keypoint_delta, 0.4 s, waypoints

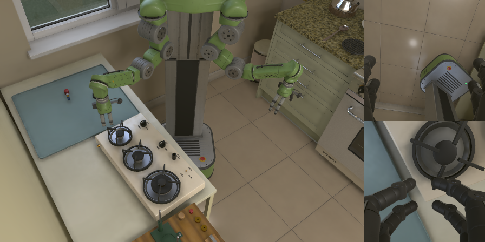R -340 1267 1105, 1 100 -1, 26 -1 -96, 21, tips 19 -18 146, 18 19 147, -18 18 146, -18 -18 146. L 603 1324 1307, 0 100 0, -72 0 -70, 126, tips 18 74 147, 18 -74 147, -18 -74 147, -18 74 147. Base. Camera 2235, 2 75 66, 100 -3 0

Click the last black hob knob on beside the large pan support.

R405532613508500507491500495t500500500m500500500r500500500 L500500500 B500500500
